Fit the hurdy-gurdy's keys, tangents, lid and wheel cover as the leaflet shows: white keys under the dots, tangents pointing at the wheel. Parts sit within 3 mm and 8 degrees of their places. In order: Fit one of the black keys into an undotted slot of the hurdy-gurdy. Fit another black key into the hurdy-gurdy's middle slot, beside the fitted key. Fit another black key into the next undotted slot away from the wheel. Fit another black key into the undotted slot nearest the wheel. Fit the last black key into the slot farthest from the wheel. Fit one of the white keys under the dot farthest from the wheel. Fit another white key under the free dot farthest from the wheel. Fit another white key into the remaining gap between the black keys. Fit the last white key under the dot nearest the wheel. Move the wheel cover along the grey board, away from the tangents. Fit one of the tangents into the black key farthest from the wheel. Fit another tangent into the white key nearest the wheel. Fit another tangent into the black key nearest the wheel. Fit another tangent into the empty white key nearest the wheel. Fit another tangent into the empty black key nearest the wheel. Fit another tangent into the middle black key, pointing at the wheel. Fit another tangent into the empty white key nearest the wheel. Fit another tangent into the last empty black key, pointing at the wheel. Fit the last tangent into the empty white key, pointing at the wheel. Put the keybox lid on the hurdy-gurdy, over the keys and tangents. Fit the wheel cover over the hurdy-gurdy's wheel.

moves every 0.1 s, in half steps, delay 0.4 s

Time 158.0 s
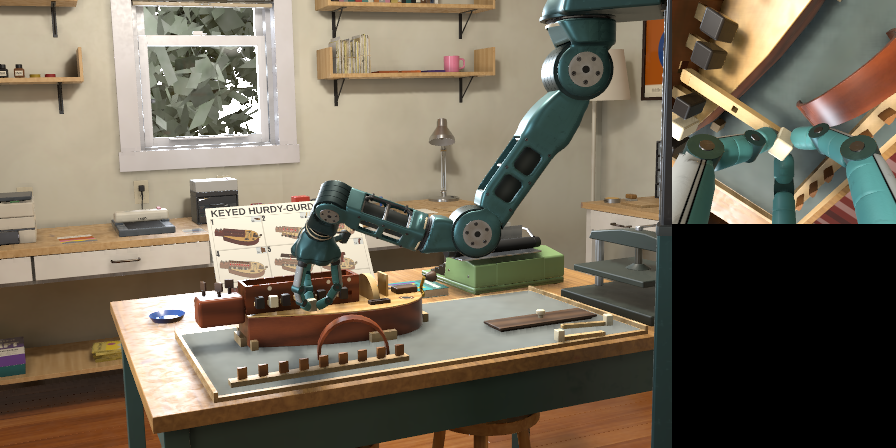C508 R484597633489598517537519409015t500484651i514508651m486508651e559560600

Ri480491488m521490487
R499502503i479491488m521490487
R498504505i479491488m521490487
R496504506i479491488m521490487
R493502505i479491488m521490487
R494502507i480491488m521490487
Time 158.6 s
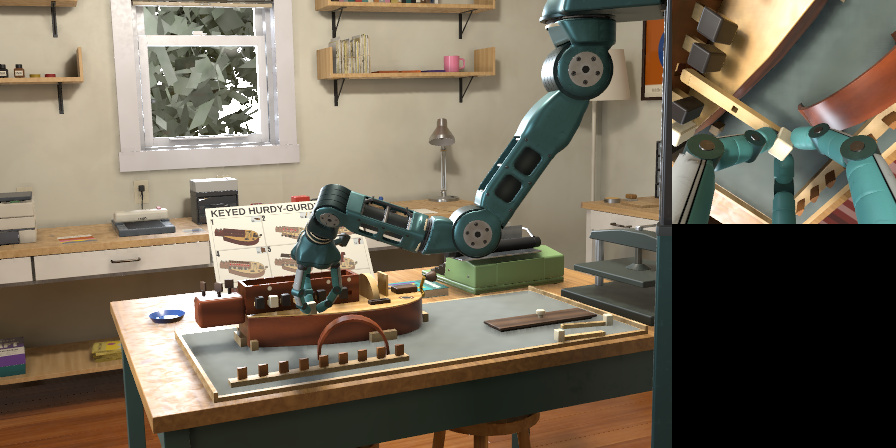C508 R484598634489598517537519409015t500484651i514508651m486508651e559560601

R496502506i480491488m521490487
R496502501i480491488m521490487
Ri479491488m521490487
Ri480491488m521490487
Ri480491488m521490487
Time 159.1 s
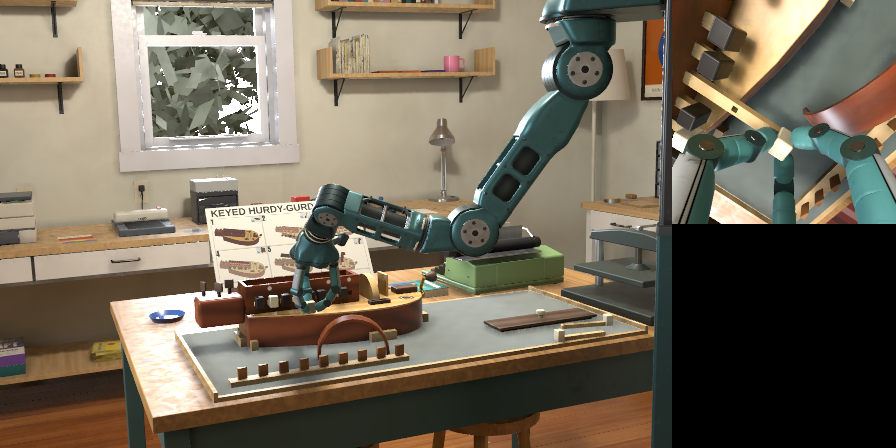C508 R484598636489598516537519409015t500484651i514508651m486508651e559560602

R495504504i480491488m521490487
R491504516i480491488m521490487
R486504531i480491488m521490487
R482504543i479491488m521490487
R481502546i479492488m521490487
R483502539i479492488m521490487
R488504530i479492488m521490487
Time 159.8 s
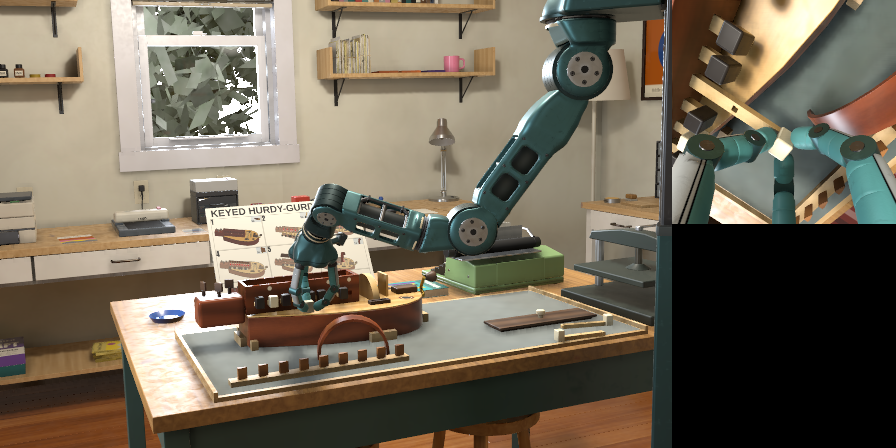C508 R483598638489598517537519409015t500484651i514508651m486508651e558559603

R491502521i479492488m521490487
R494504513i479492488m521490487
R496504506i479492488m521490487
Ri479492488m521490487
Ri479492488m521490487
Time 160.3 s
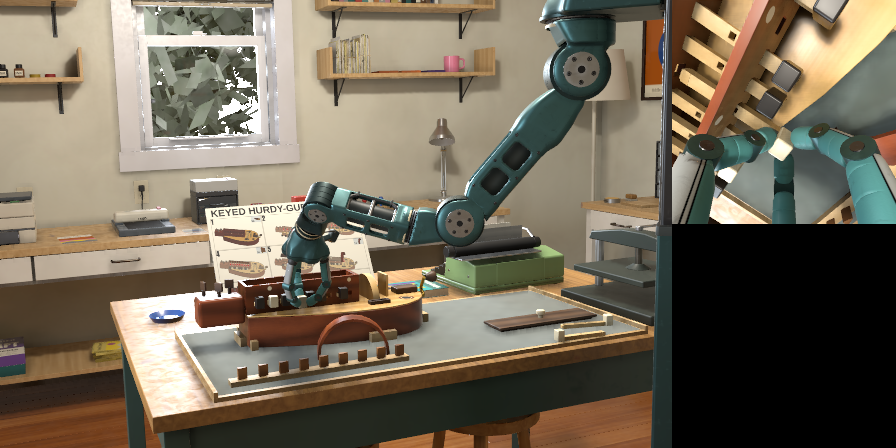C508 R479599649489598516537519409015t500484651i514508651m486508651e554556608

Ri479492488m521490487
Rt500507497i489496495m511495495
Rt500501500i499500500m501500500
R499496496t500499500i501500500m499500500
R500480494502500499500
R504474481504500500500
R510482464510500503500
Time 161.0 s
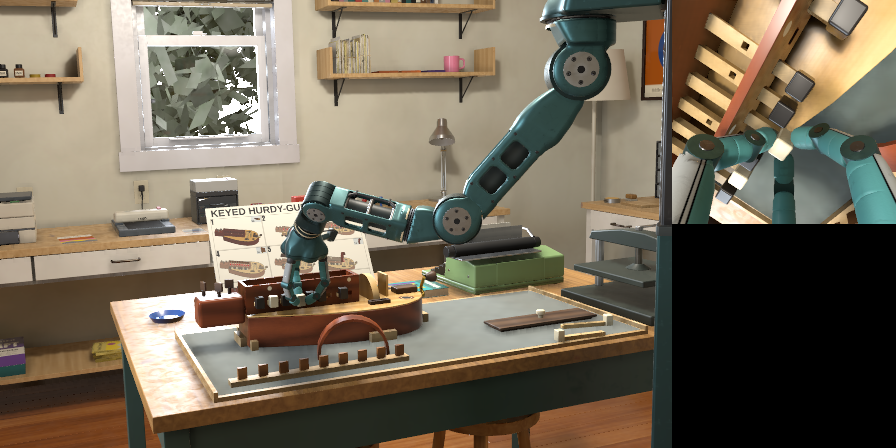C508 R478598651489598517537519409016t500484651i514508651m486508652e553555609

R514496454510500503500i501500500m499500500
R516506451507500502500t500498501i502501501
R509518467504500500500m498501501
R501530491t500498501
R494528511
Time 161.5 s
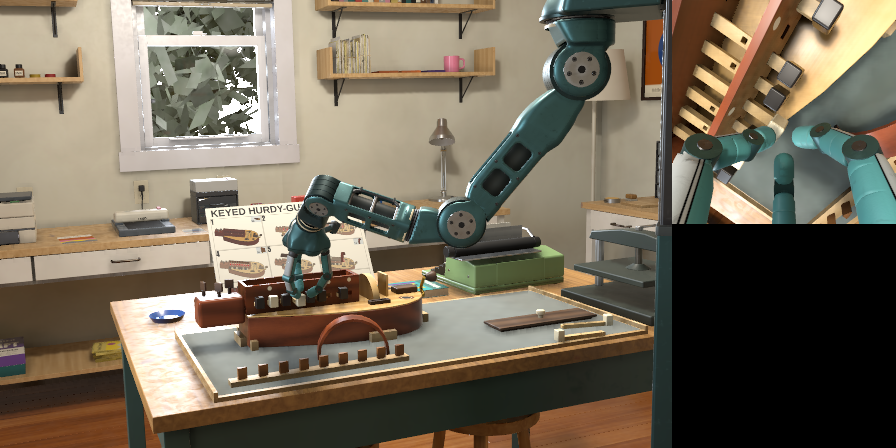C508 R480594647488597521537524410018t500483651i515509651m485509651e554556606

R491516521t500499500
R490506519
R492502514
R497502508
hold
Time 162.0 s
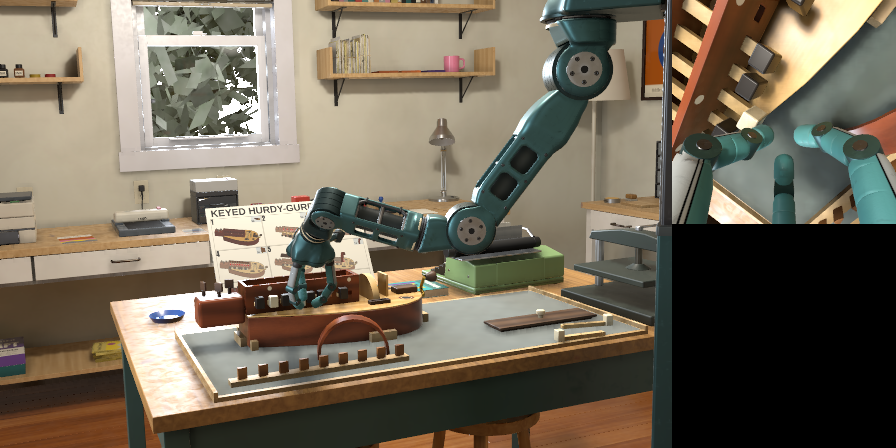C508 R481598643487596524537527411022t500481652i517510652m483510652e558559603

hold
hold
R497500497
R497490497e510494520
R499478496e512480519
R499466496e512468519
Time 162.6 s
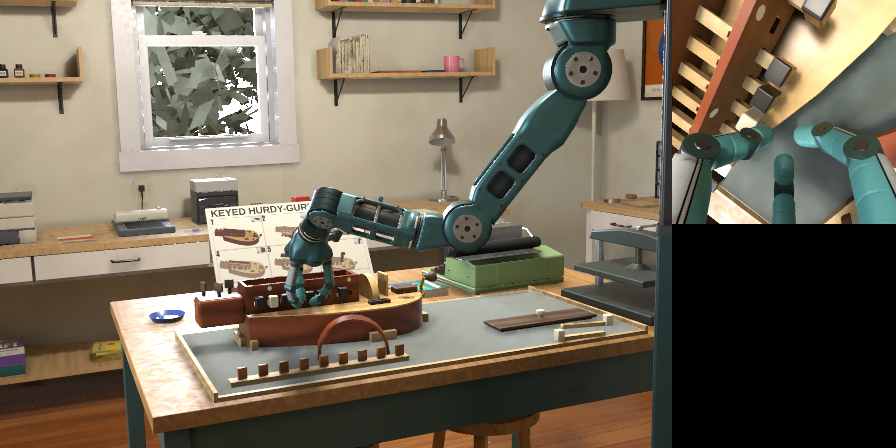C508 R480598647487596524537527411022t500480652i517510652m483510652e556558605

R499456496e510464520
R499452496e510464522
R499458496e510464522
R499460496e510464522
R497464497e512464521
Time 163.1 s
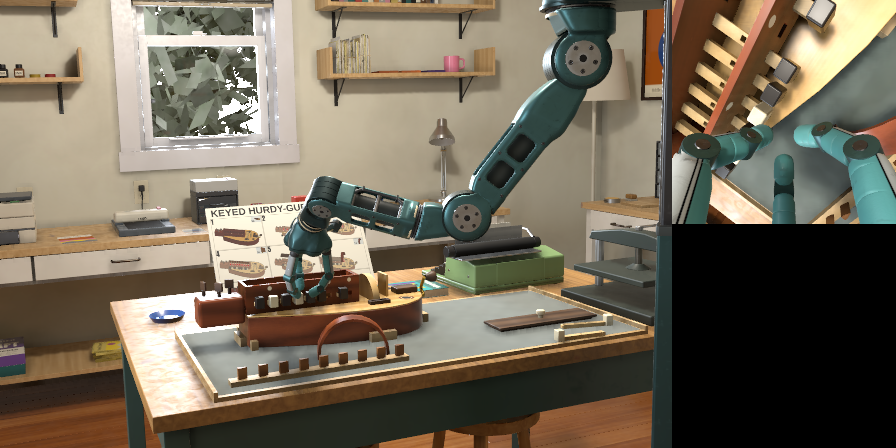C508 R480592647487596524537527411022t500480652i517510652m483510652e556553605

R497464497e512464521
R499460498e513464523
R499458498e513464523
R499460496e513464523
R499462496e513464523
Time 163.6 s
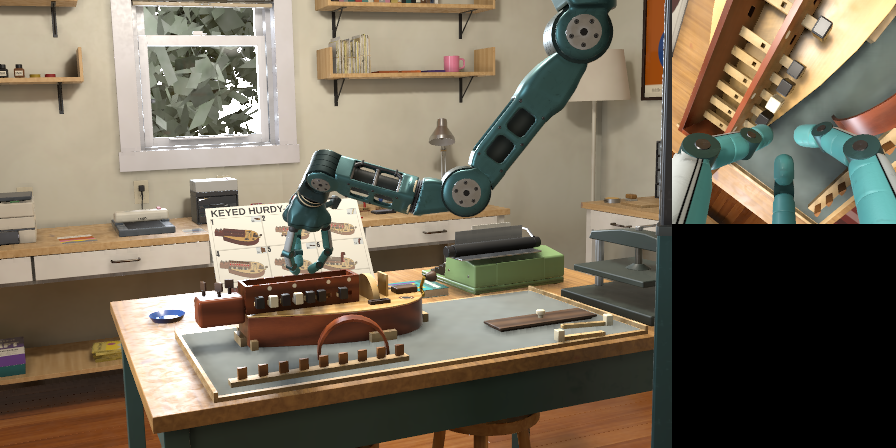C508 R480580647487596524537527411022t500480652i517510652m483510652e556542605

R499462496e513464523
R499462496e513464523
R499466496e513466523
R499476498e515468522
R497490499e514484525
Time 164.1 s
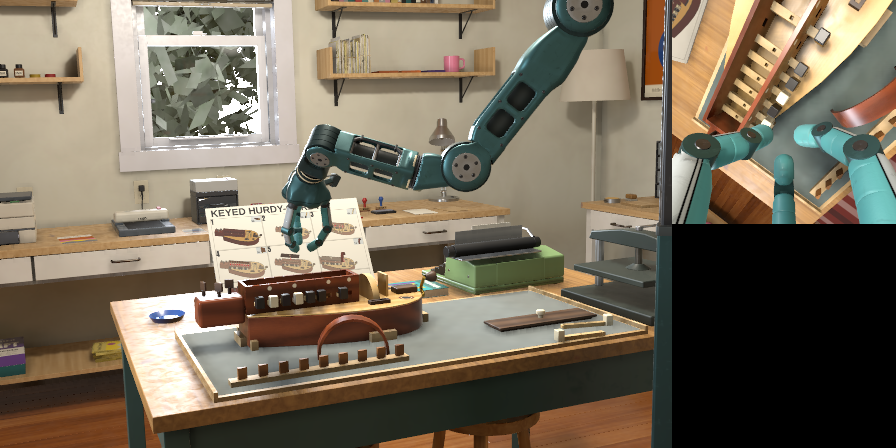C508 R480569647487596524537527411022t500480652i517510652m483510652e556530605

hold
hold
hold
R499502496
Rt500499500i502501500m498501500
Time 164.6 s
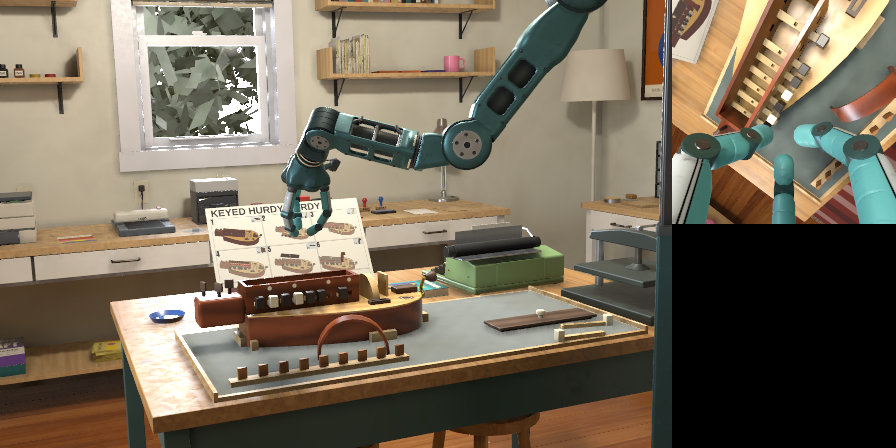C508 R480561647487596524537527411022t500480652i517510652m483510652e556520604

R500490496502500506500t500497500i503502500m497502500
R500470496506502515500
R504458499505506524500
R510456503504514526500
R519458516502522527500
R530464527497530527500
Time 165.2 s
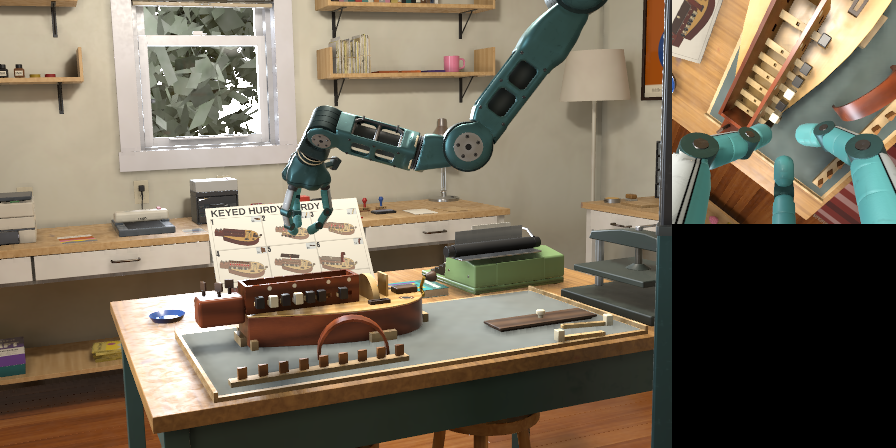C508 R480559647484596525536529411027t500478652i519511652m481511652e557521604

R545478545494540528500
R558490557491550533500
R565500563488558537500
R565508563488560541500
R562514562487560544500
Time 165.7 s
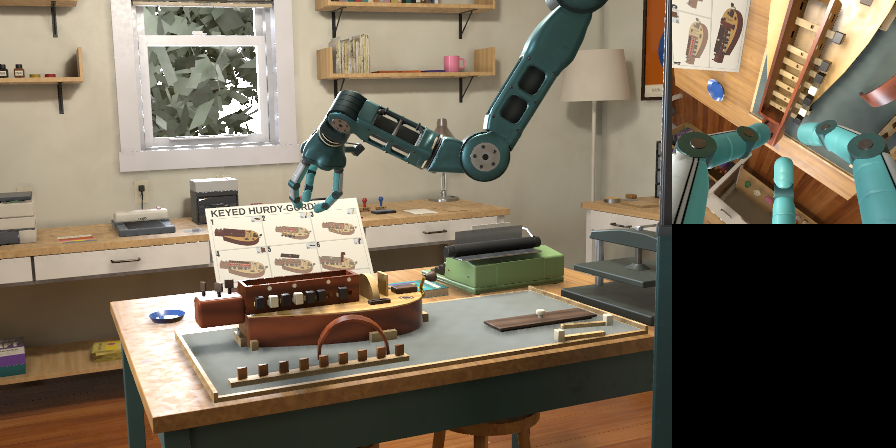C508 R485547652466589531509536407029t500477652i520511652m480512652e564526604

R561518558484560542500
R557520555483560545500
R554520552483560545500
R553518550483558545500
R553518550480558544500
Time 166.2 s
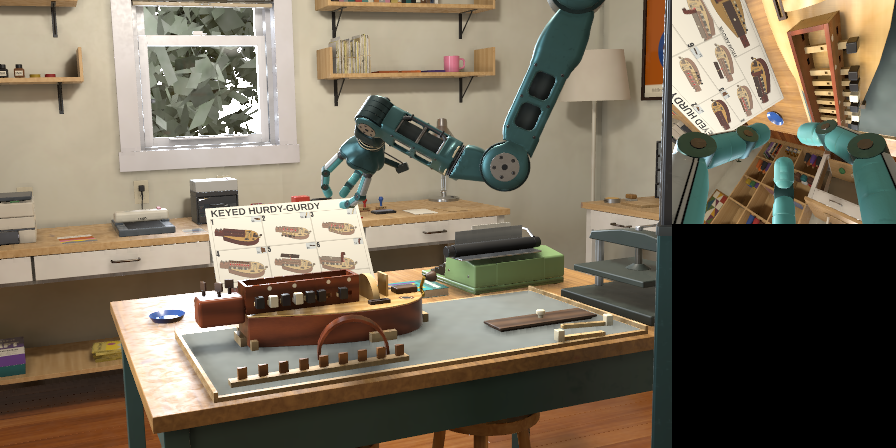C508 R502547670453577543450517415029t500477652i520511652m480512652e575530607

R555518548478558545500
R555520543477556547500
R557524538477556547500
R558524534475556546500
R560526528474556544500
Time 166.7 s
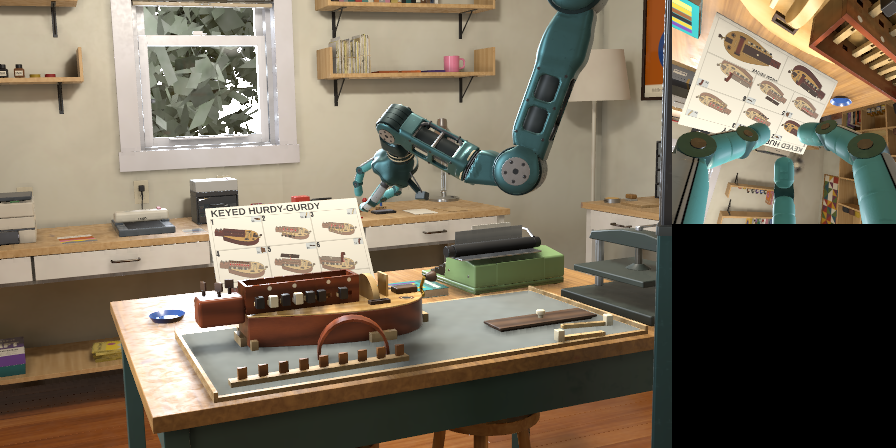C508 R517551686450565557415474455029t500477652i520511652m480512652e583533610

R562530521471556543500
R563532513471556543500
R564534506471556543500
R561534498472554545500
R560536490472554545500
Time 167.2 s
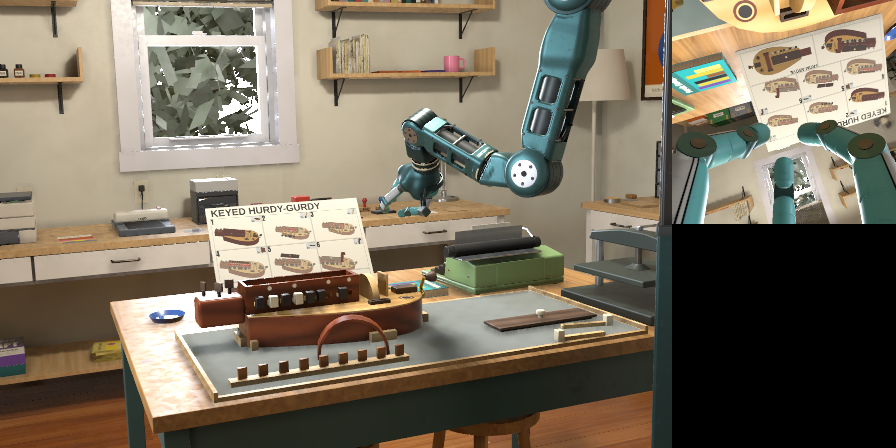C508 R533558696457559568426434510029t500477652i520511652m480512652e590534612

R558538484472556545500
R557538481473556542500
R555538475471558541500
R553538471469558537500
R552540467470558535500
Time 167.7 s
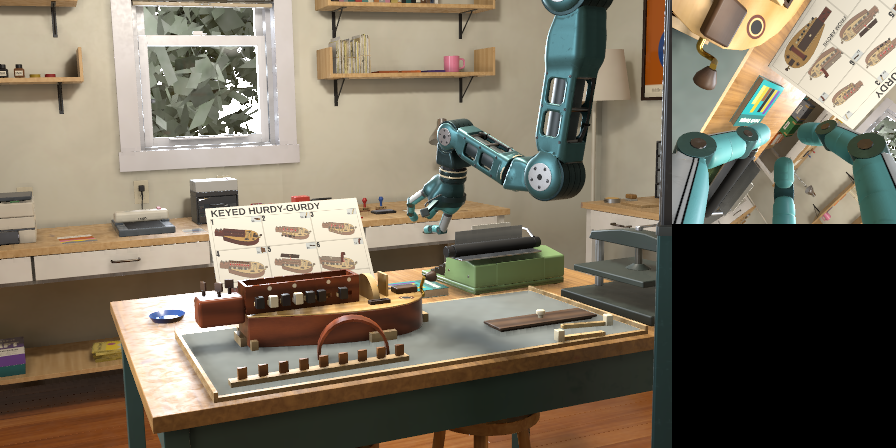C508 R551567698468562571475422557029t500477652i520511652m480512652e599536609

R552540467473560536500
R552540467472562534500
R554540467473564530500
R553542465474566527500
R553544465476566526500
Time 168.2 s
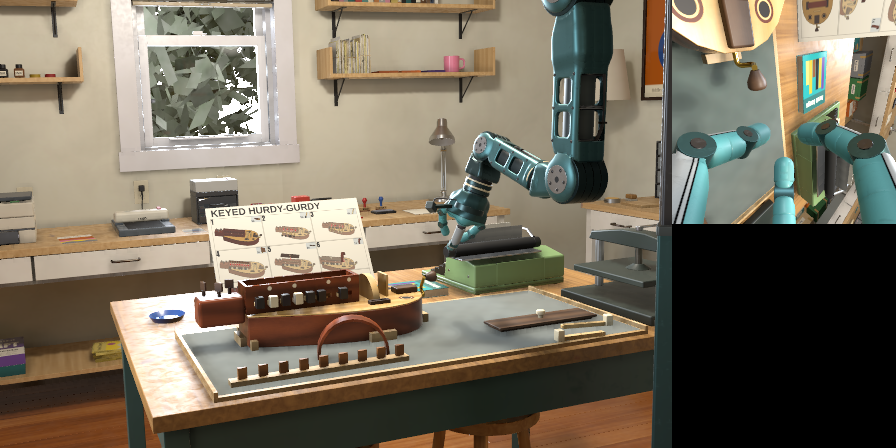C508 R567577691482572567539443572029t500477652i520511652m480512652e606536600

R556544466479568523500
R559544465480570520500
R560544460481570518500
R561544458482572515500
R561546453485572512500
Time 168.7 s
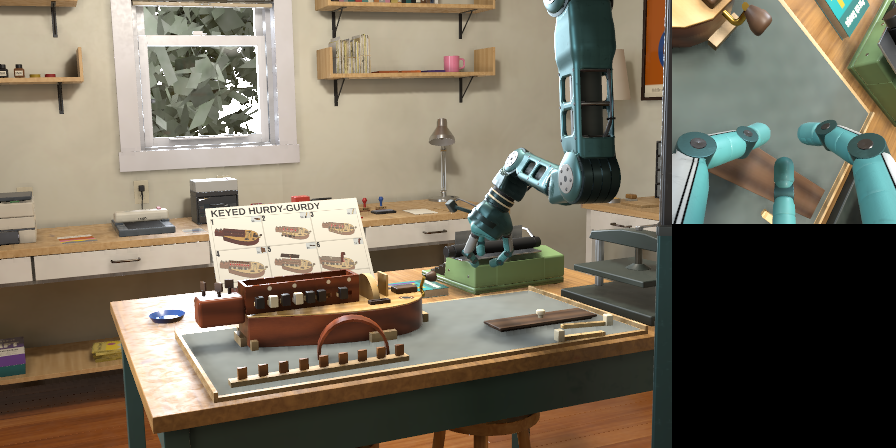C508 R582588683498584554588476542029t500477652i520511652m480512652e608536589

R563548446487572511500
R560544439490568508500
R552536433491562505500
R537526428495552504500
R523516425497544503500
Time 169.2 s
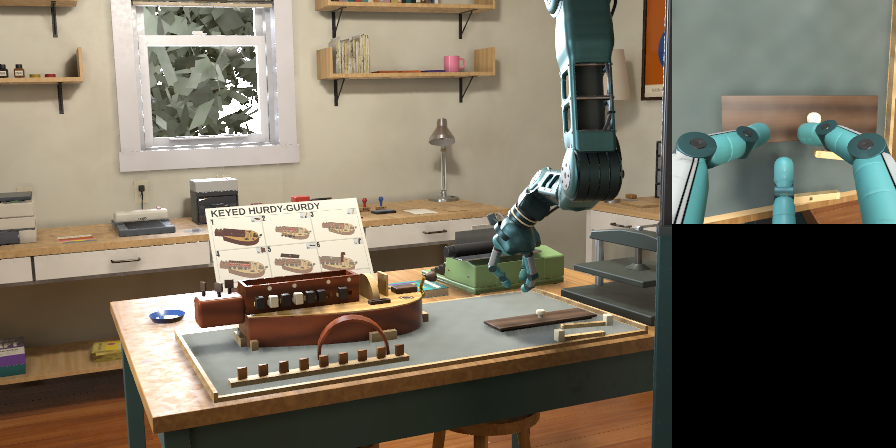C508 R598598674512592536599492486029t500477652i520511652m480512652e606534578

R512510431494534502500
R505508440490522502500
R503512456487510501500
R502520471485502499500
R501518485487500501500
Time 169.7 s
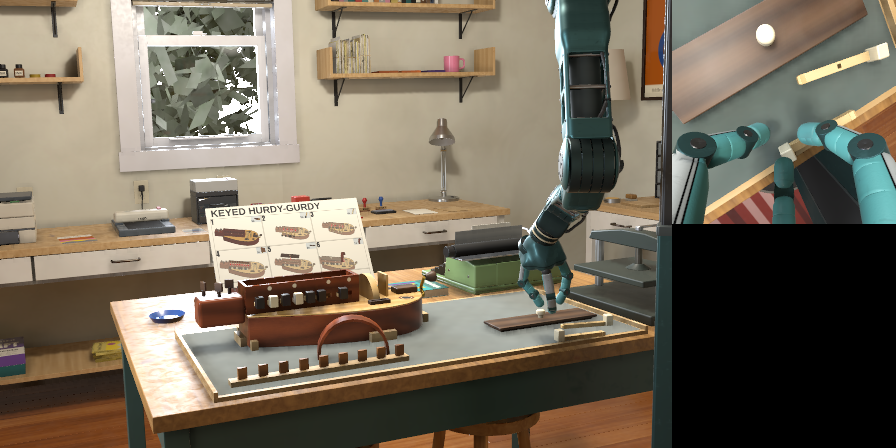C508 R611606654521596519576496435029t500477652i520511652m480512652e601529565

hold
R496506500
hold
hold
R496516500
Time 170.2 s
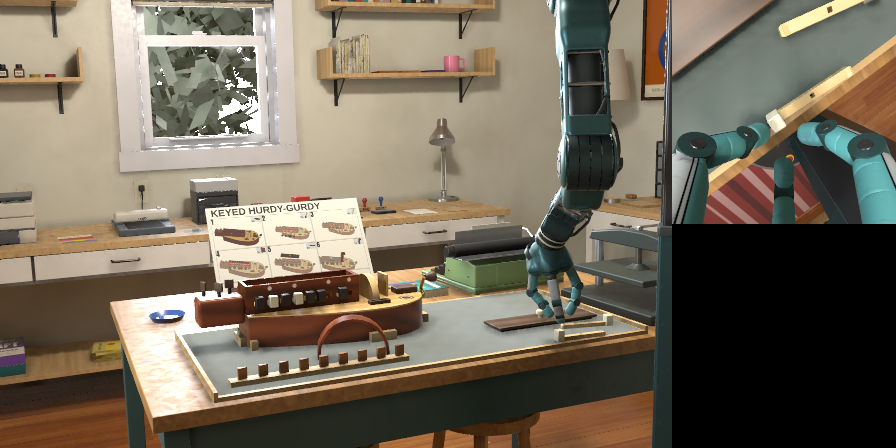C508 R613609645521597506571489430029t500477652i520511652m480512652e599527563

R494532502
R494542502500498500500
R496542501
R497536499
R497526499
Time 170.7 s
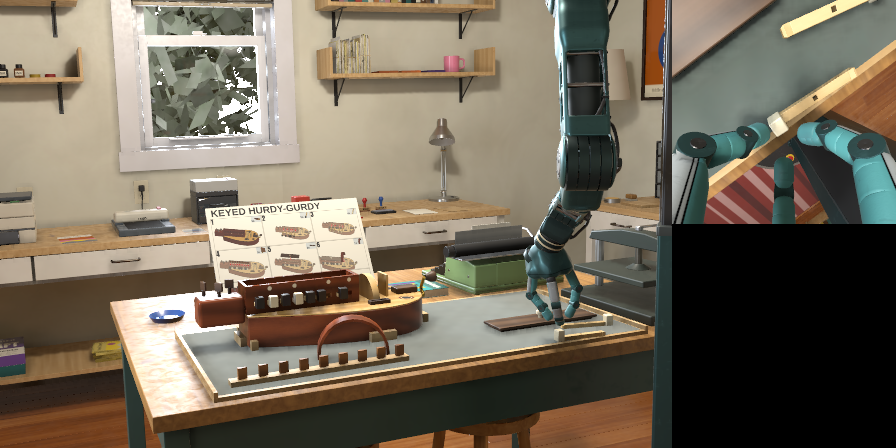C508 R613611646522597506571489430029t500477652i520511652m480512652e599528563

R497516497
hold
R497504497
Ri499500500m501500500
Rt500504500i496498500m504498500
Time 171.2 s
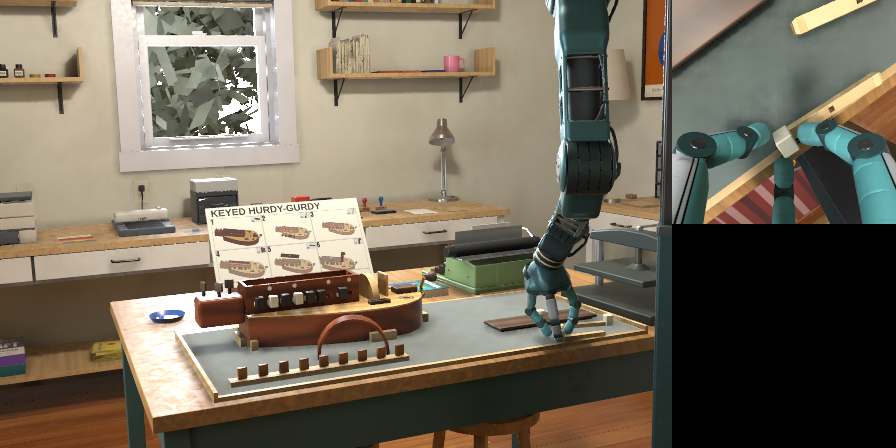C508 R613620646522597506571488431029t500477652i520511652m480512652e600530567

hold
Rt500504500i496498500m504498500
Rt500501500i498499499m502499499
Rt500508497i490494495m510494495
Rt500512494i484491491m516491491
hold
Rt500512494i484491491m516491491
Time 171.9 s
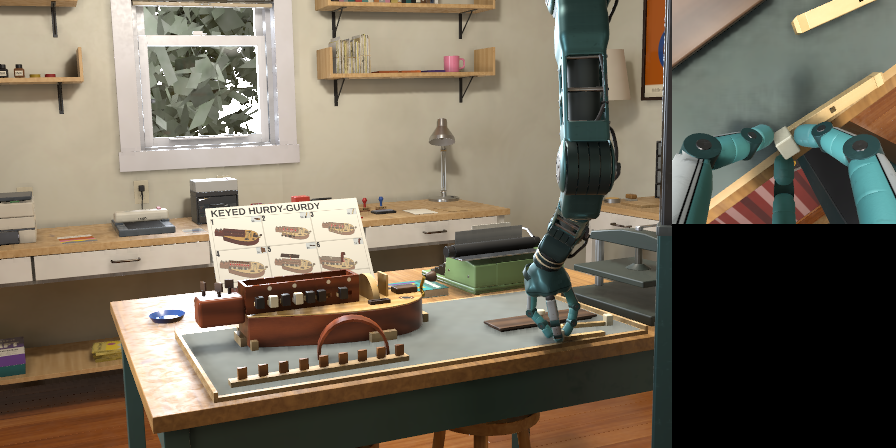C508 R613620646522597506571488431021t500481652i516509652m484509652e600530568

hold
Rt500512494
Rm516490490
Rt500513494i484491491
Ri484490490m517490490
Ri483490490
hold
R495504498t500514493m518489489
hold
Ri482490489
hold
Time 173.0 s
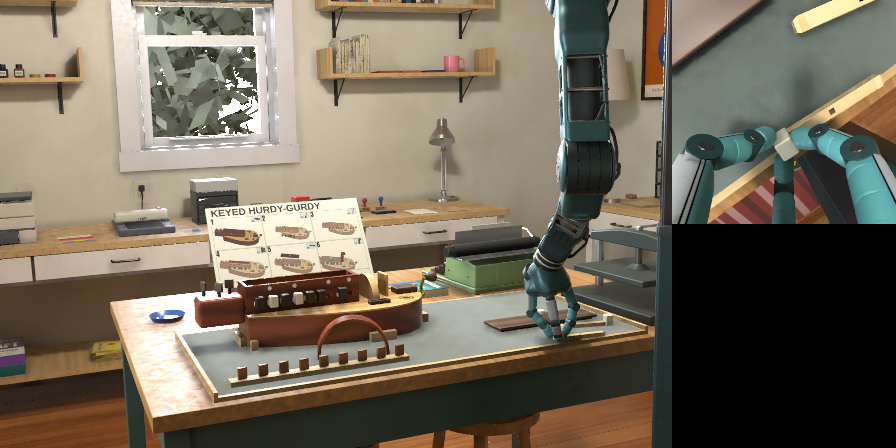C508 R613620646522597506571488431016t500483651i514508651m486508651e600530568

Rt500515492m519489488
R497496497i481489488m519488488
R497476497t500516492m520488487
R497454497500494500500i480488488m520488487
R499432496498484501500m520488487
R497416497497472503500m520488487
R493406498495462504500
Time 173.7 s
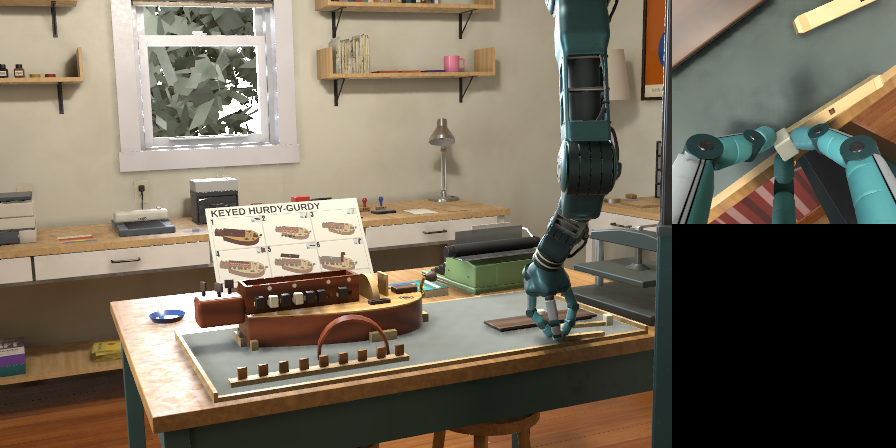C508 R612620646522597506571489431015t500483651i514508651m486508651e601530567

R487406501495456504500i481489488
R478420504495456504500
R467440508495460504500t500515492i482489488m519488488
R454458513495460504500
R444478517497460503500
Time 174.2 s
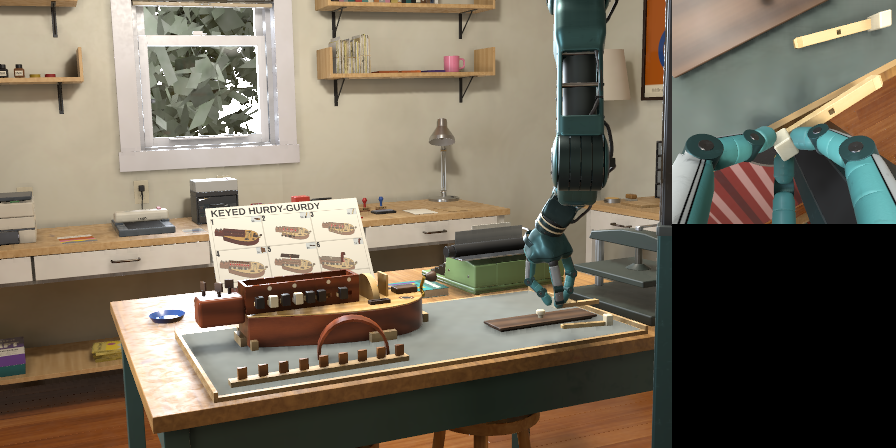C508 R612600647518598508583489446015t500483651i513508651m486508651e596528564

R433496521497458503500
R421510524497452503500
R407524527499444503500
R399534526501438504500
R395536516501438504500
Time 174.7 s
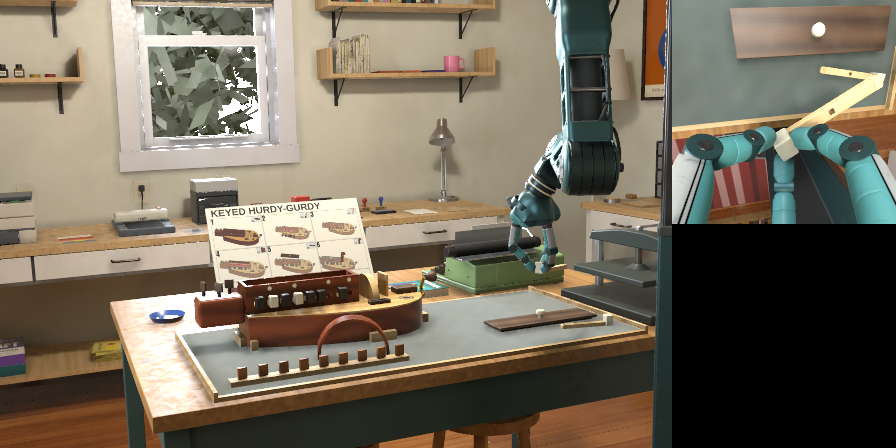C508 R602584650512599511598490482015t500483651i513508651m486508651e602530568

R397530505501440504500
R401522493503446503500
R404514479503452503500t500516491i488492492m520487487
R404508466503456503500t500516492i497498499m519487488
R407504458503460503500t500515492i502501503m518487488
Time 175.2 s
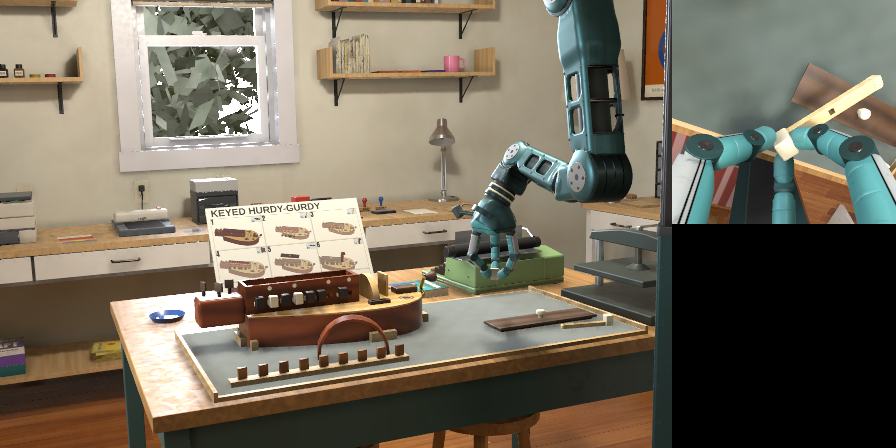C508 R579589657504599515594491533015t500483651i513508651m486508651e611535585

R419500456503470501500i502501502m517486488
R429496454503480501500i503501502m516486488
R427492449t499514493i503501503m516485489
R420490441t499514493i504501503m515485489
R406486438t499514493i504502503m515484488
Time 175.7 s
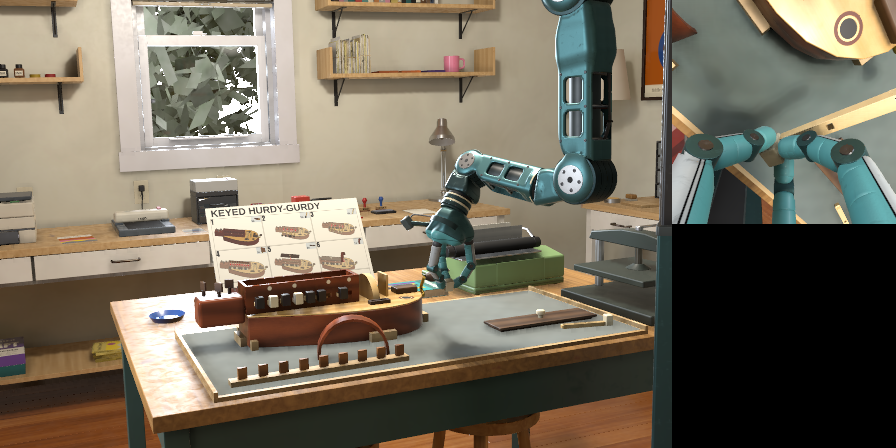C508 R556592653496598517573491568007t500483651i503502645m486508651e609536597

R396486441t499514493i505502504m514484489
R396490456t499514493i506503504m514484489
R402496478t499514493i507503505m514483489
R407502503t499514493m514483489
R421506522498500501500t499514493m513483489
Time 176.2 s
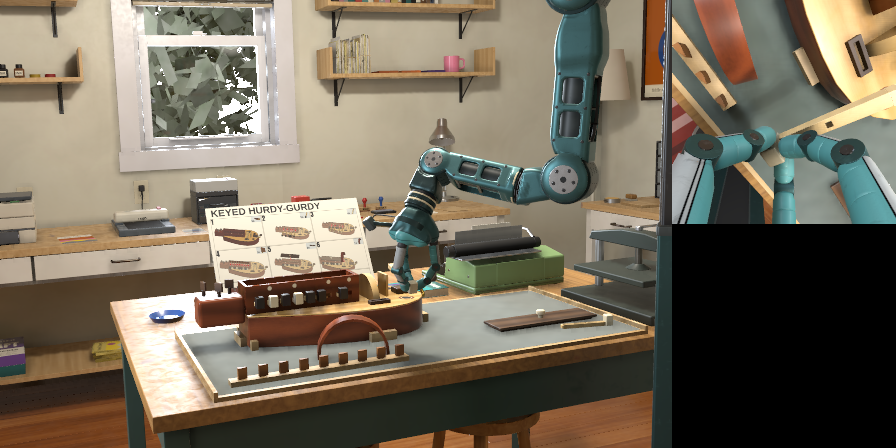C508 R532589638493598519564490576008t500483651i504502646m486508651e602536602

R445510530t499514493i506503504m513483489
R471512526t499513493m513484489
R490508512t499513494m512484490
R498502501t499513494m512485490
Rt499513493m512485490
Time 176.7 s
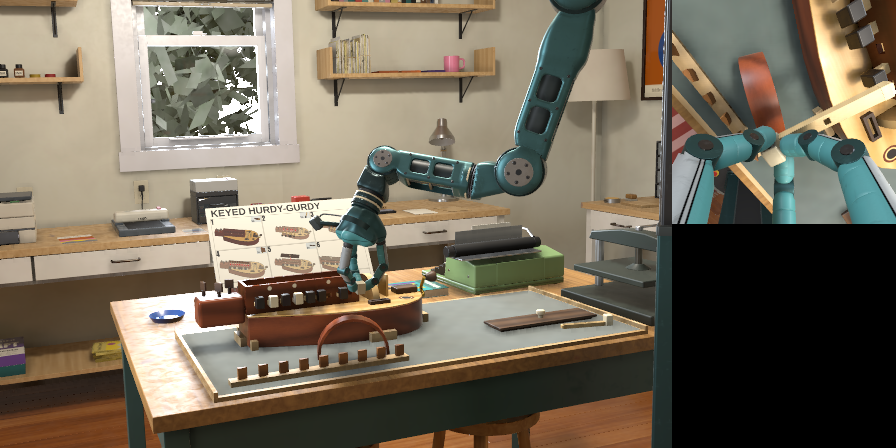C508 R506588635494598518564490576009t500483651i505503647m486508651e581532609

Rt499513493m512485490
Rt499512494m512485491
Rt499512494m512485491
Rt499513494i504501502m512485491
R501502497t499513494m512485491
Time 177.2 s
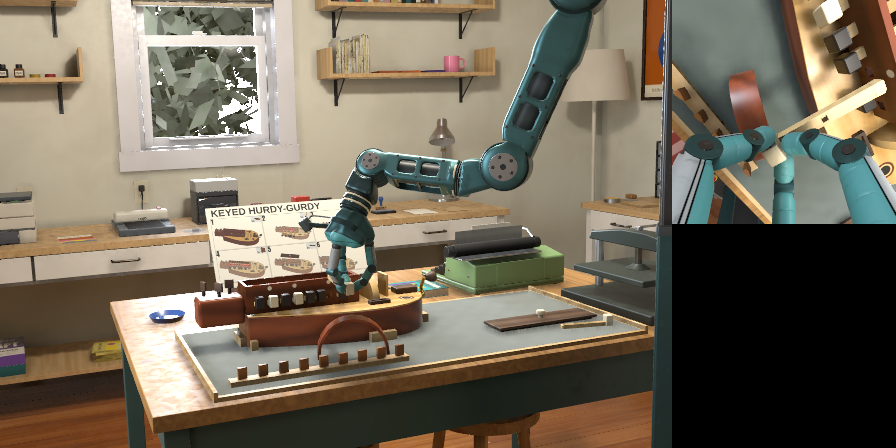C508 R503589638493598518564491576010t500483652i506504649m486508651e577531611

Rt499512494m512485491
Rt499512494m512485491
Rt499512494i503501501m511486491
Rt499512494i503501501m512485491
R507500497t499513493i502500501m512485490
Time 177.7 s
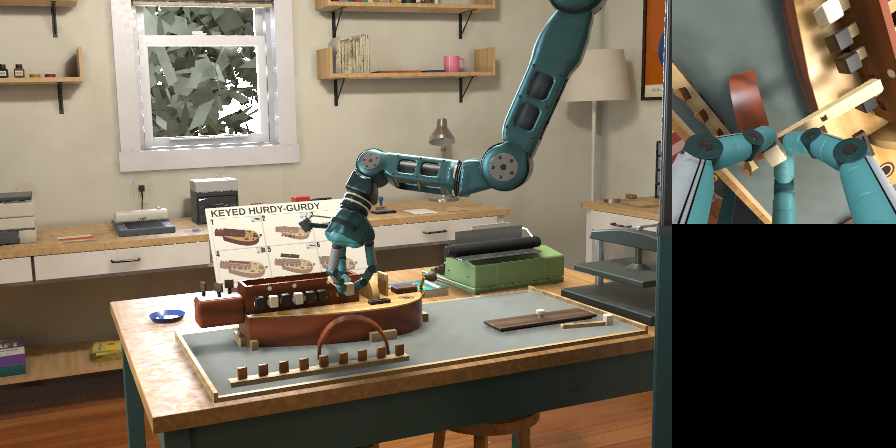C508 R503589638493598518564491576011t500483652i507504649m486508651e577531611

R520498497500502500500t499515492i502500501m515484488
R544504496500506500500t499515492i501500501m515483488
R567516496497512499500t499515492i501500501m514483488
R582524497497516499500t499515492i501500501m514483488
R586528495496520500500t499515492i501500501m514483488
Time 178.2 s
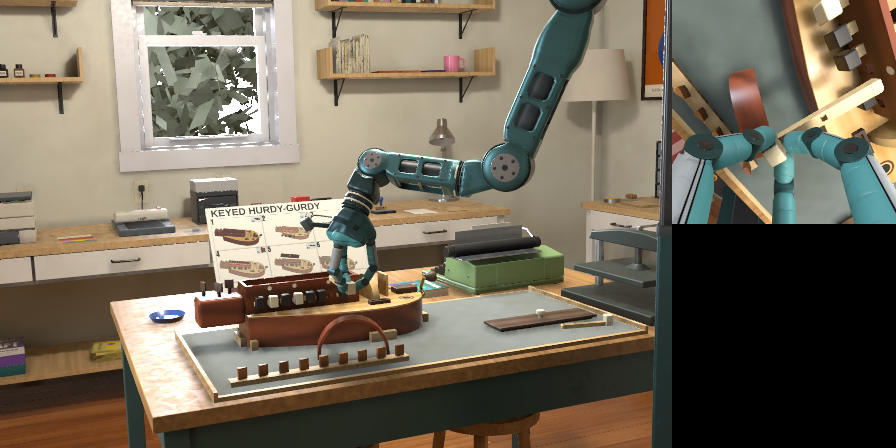C508 R504589638493598518564491576011t500483651i508505649m486508651e578531611

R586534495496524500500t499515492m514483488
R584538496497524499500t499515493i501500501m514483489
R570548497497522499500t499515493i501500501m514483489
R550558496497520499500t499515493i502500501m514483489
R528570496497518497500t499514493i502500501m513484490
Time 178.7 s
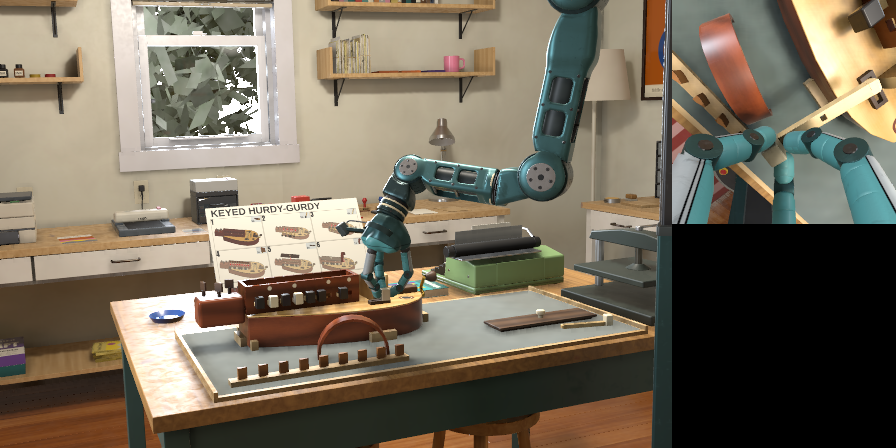C508 R523594638495599515574493567011t500483651i508504649m486508651e594535606

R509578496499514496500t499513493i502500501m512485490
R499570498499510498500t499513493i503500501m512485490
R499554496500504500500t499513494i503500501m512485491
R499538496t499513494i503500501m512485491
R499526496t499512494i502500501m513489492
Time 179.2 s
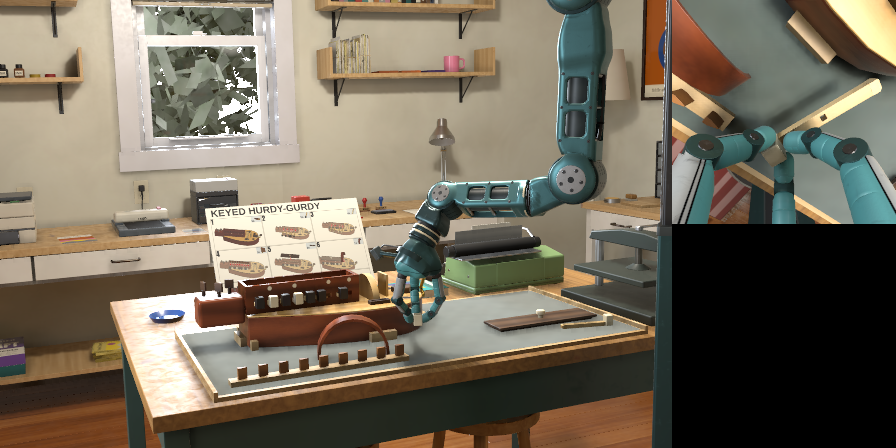C508 R538608638498599512585495552011t500483652i508504649m486508651e607536600

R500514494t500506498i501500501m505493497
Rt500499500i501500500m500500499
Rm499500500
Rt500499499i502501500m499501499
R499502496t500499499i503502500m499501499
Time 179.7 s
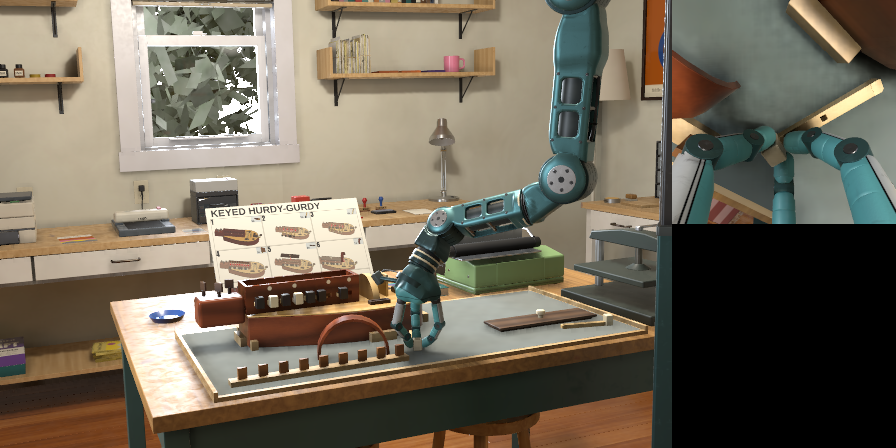C508 R538620639499599512587495550012t500483652i508504649m486508651e603536602

Rt500498500m498501500
Rt500498500
Ri503502500
Ri506503502m498501501
Rt500500501i507504503
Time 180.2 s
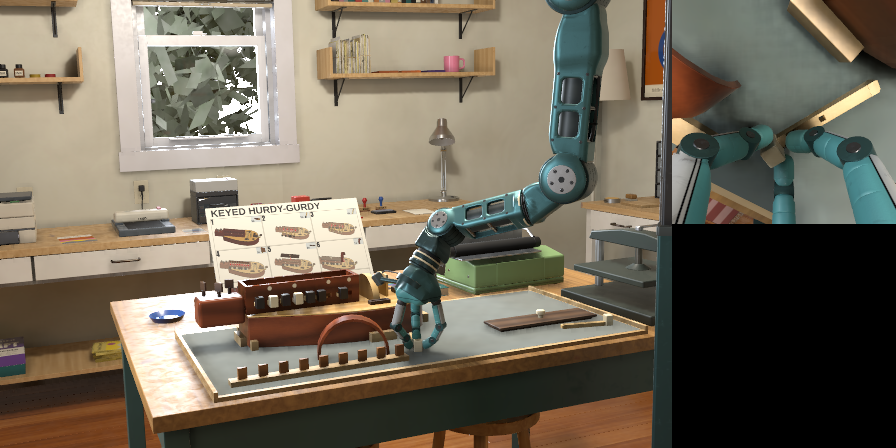C508 R538620638499599512587495550016t500480652i510505649m484509651e603536602

Rt500499501
Ri504502501
Ri503502501
R499498496501500502500
R500490494503500507500
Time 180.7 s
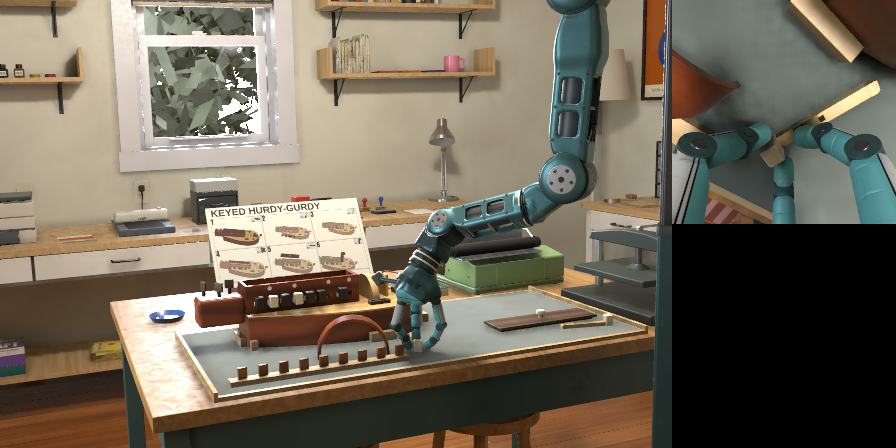C508 R538620638499599512587495550024t500478652i516509651m482511652e603536602

R500486494505496507500m499501500
R498486494506490504500
R499488496504476500500
R500492496506456498500
R499492496509440495500
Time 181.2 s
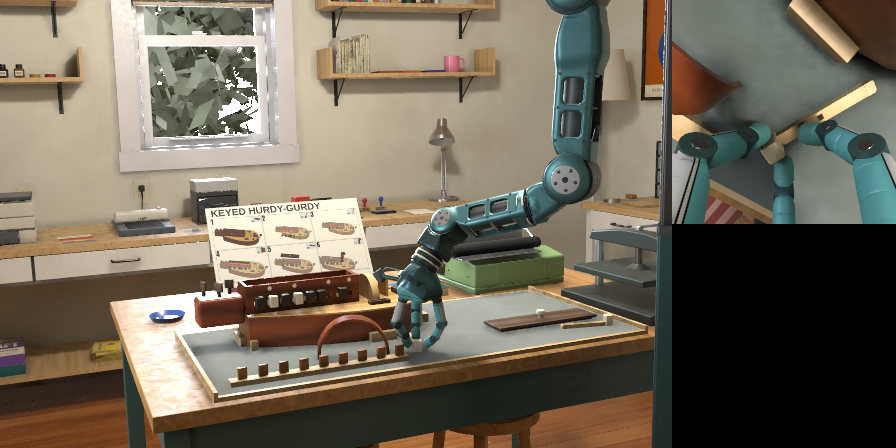C508 R538618638495599513587498550028t500477653i520511652m481511652e605536601

R499494496512430493500
R499494496512426493500
R498494494514426492500
R500494494515428490500
R499496496515428490500
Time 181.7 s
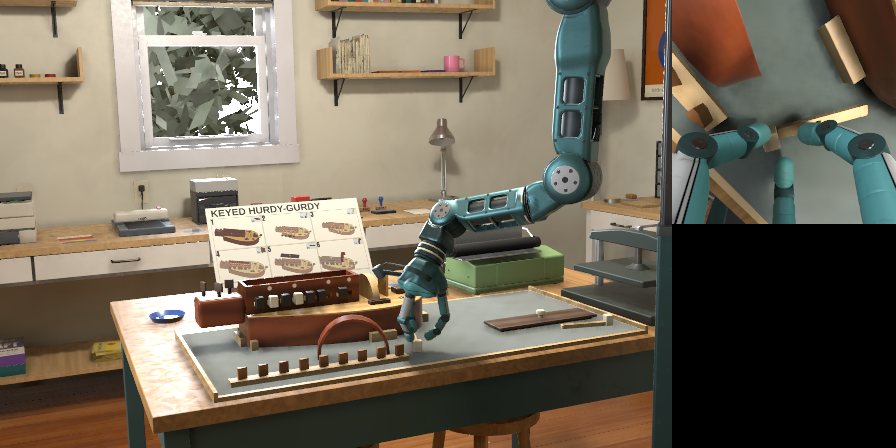C508 R538615638490598517562493578029t500477653i520511652m480511652e605536601

R499496496515426490500
R498496494517428489500
R500496494519428488500
R500496496518428487500
R498496494520428484500
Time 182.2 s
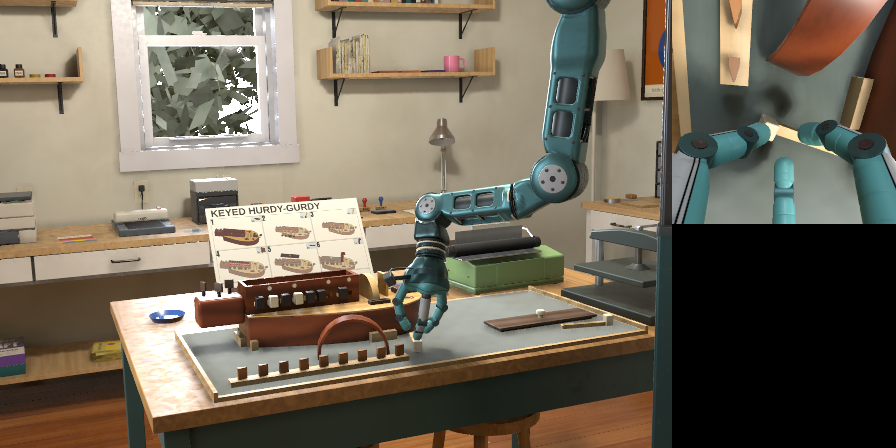C508 R538613638483596521498478598029t500477653i520511652m480511652e600536604

R496496495520428484500
R498496494520430484500
R498496494519430482500
R498496494520430480500
R498496494520430480500
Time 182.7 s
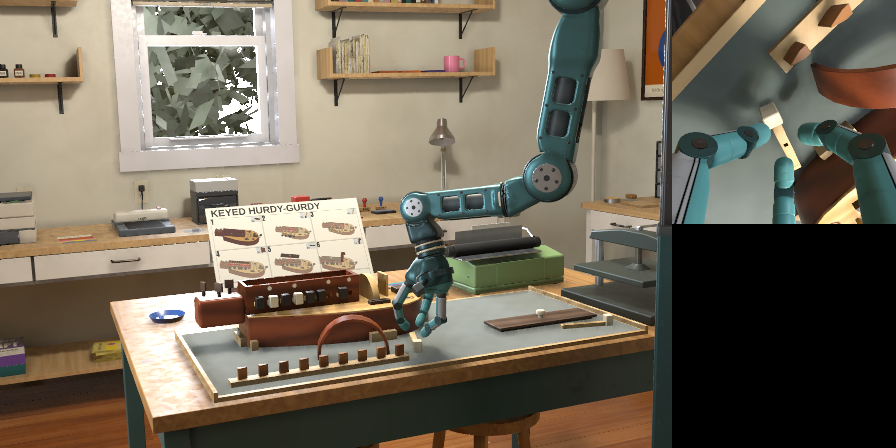C508 R538612638478595524435467568029t500477653i520511652m480511652e596536605

R498496494518430480500
R498496494518430480500
R498498494517430478500
R498498494517430478500
R498498494517430477500
